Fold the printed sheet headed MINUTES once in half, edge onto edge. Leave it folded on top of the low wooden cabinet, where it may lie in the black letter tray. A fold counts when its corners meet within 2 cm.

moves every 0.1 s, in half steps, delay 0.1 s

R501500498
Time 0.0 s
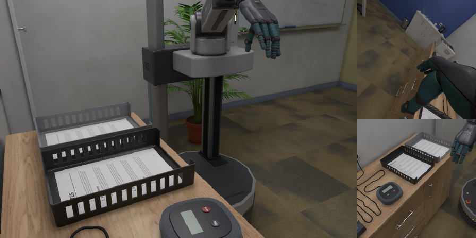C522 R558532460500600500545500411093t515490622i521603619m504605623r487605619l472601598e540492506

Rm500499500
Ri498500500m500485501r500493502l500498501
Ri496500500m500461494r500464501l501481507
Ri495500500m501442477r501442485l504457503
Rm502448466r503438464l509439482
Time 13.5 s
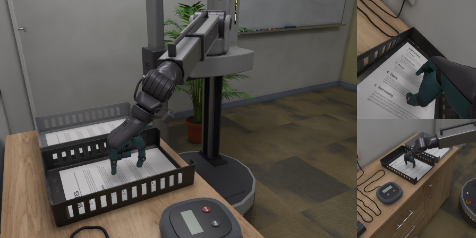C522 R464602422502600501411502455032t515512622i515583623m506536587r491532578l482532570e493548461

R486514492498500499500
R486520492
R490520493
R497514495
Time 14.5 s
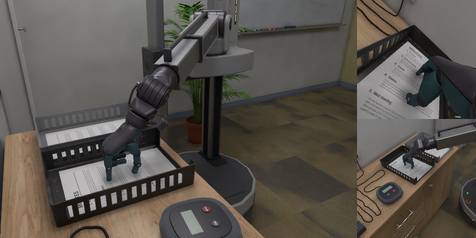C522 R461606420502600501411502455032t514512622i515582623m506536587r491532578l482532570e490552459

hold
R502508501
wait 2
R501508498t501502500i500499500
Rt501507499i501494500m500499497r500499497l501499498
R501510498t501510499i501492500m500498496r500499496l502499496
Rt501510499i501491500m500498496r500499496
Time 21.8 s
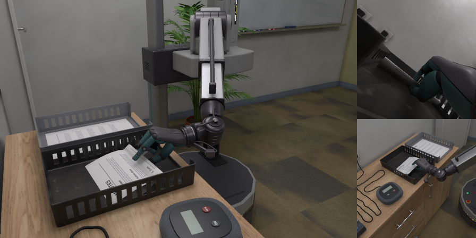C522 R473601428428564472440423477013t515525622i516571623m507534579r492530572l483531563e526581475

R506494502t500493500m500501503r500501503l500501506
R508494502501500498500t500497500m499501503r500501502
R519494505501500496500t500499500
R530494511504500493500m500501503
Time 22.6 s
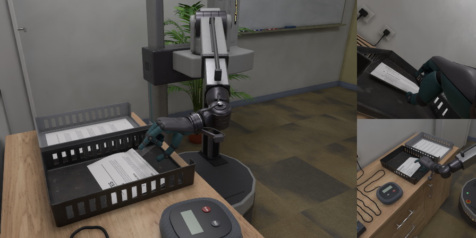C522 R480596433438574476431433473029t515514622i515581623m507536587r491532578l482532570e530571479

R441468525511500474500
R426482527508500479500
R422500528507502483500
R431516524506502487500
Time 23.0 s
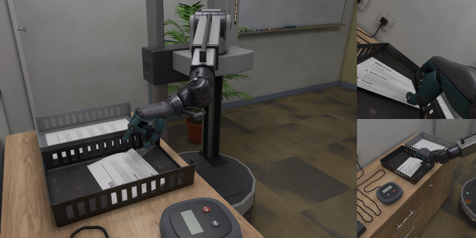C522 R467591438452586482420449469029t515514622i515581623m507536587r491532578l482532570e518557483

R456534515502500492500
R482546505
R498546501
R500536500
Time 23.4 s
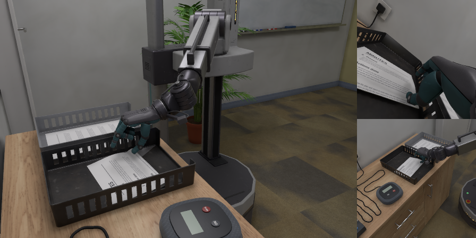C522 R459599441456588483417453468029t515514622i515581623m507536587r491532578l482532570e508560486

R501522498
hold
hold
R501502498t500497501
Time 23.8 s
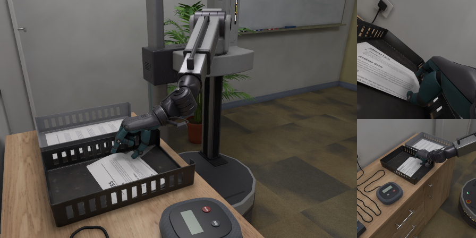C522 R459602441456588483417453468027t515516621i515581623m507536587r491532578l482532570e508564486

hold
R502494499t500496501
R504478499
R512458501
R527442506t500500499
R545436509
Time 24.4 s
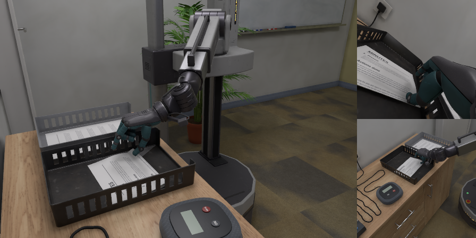C522 R460598442456588483417453468031t515513622i515581623m507536587r491532578l482532570e509560486

R568442509499500502500t500501500
R586450512
R592454513499500502500
R590458513499500504500
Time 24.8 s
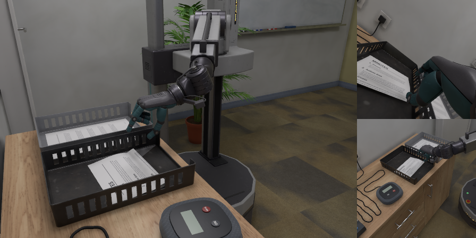C522 R474585444456588483418452469030t515513622i515581623m507536587r491532578l482532570e521550489

R580464510
R568468509
R550476506
R532486503501500502500
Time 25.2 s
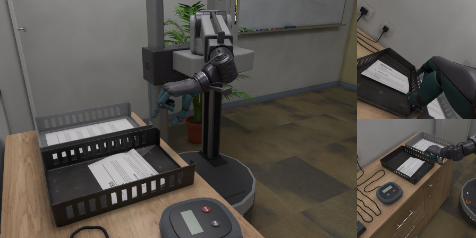C522 R491577447454587482419451469030t515514622i515581623m507536587r491532578l482532570e535543493

R516494500
R505498497500500500500
R501500498
hold
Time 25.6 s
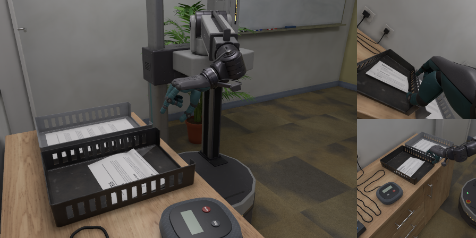C522 R495575448453587482419450469030t515514622i515581623m507536587r491532578l482532570e539542493

hold
hold
hold
hold
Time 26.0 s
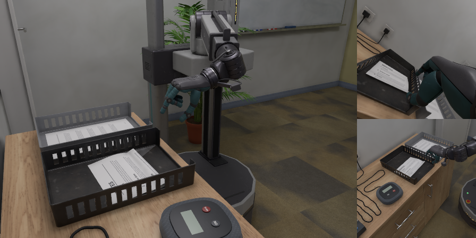C522 R495575448453587482419450469030t515514622i515581623m507536587r491532578l482532570e539542493

hold
hold
hold
hold
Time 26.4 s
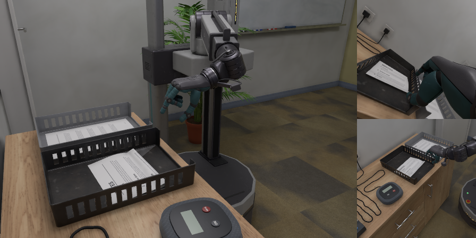C522 R495575448453587482419450469030t515514622i515581623m507536587r491532578l482532570e539542493

hold
hold
hold
hold
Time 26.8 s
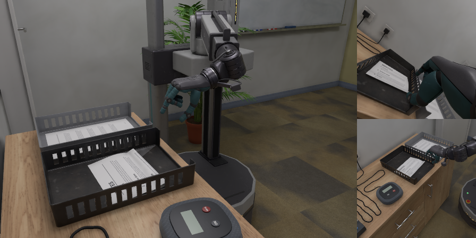C522 R495575448453587482419450469030t515514622i515581623m507536587r491532578l482532570e539542493

hold
hold
hold
hold
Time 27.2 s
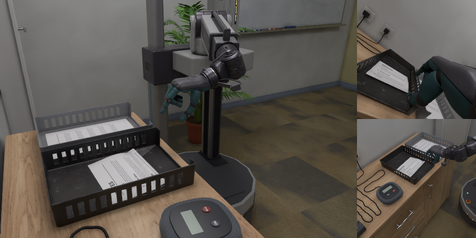C522 R495575448453587482419450469030t515514622i515581623m507536587r491532578l482532570e539542493

done
